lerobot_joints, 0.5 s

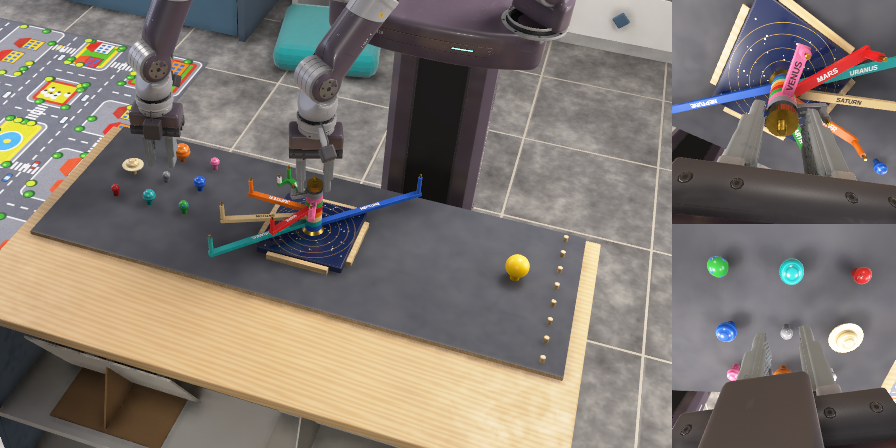R joints 36 55 25 73 0 27 -51, 422 -453 82, 0 1 -100, 25 -97 -1, 31. L joints -39 53 24 62 0 41 -119, 448 -123 140, 0 0 -100, 37 -93 0, 38. Torso joints 744. Base. Camera 1635 268 1156, -72 -21 -67, -32 95 5
{"right_j1.pos": 36.2, "right_j2.pos": 54.8, "right_j3.pos": 25.2, "right_j4.pos": 72.8, "right_j5.pos": 0.4, "right_j6.pos": 27.5, "right_j7.pos": -50.9, "right_grip.pos": 33, "left_j1.pos": -38.8, "left_j2.pos": 53.3, "left_j3.pos": 23.6, "left_j4.pos": 61.7, "left_j5.pos": -0.2, "left_j6.pos": 41.1, "left_j7.pos": -119.3, "left_grip.pos": 40, "t1.pos": 743.8, "forward.pos": 0.0, "left.pos": 0.0, "turn_left.pos": 0.0}

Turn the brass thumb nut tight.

{"right_j1.pos": 36.2, "right_j2.pos": 54.9, "right_j3.pos": 25.2, "right_j4.pos": 72.8, "right_j5.pos": 0.4, "right_j6.pos": 27.5, "right_j7.pos": -50.9, "right_grip.pos": 33, "left_j1.pos": -38.7, "left_j2.pos": 53.0, "left_j3.pos": 23.9, "left_j4.pos": 61.9, "left_j5.pos": 0.1, "left_j6.pos": 40.8, "left_j7.pos": -55.2, "left_grip.pos": 40, "t1.pos": 743.8, "forward.pos": 0.0, "left.pos": -0.1, "turn_left.pos": 0.0}
